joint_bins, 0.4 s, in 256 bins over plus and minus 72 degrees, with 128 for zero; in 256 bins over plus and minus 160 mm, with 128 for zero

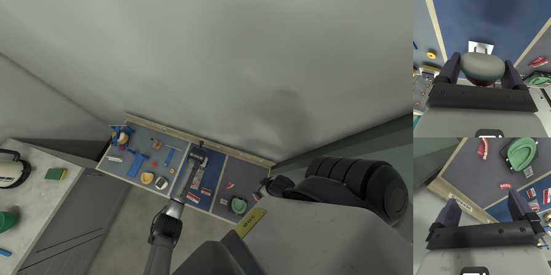R joints -65 10 0 140 4 -74 8, 20 -261 223, 0 0 -100, 0 100 0, 94. L joints 22 -5 -65 70 18 -88 2, 345 -96 124, -3 5 -100, -86 -50 0, 78. Torso joints 689. Base. Camera 202 -36 961, 27 -23 -94, -65 -76 0

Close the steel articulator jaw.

128 128 128 128 128 128 128 255 121 140 129 148 126 135 129 201 128 128 128 128
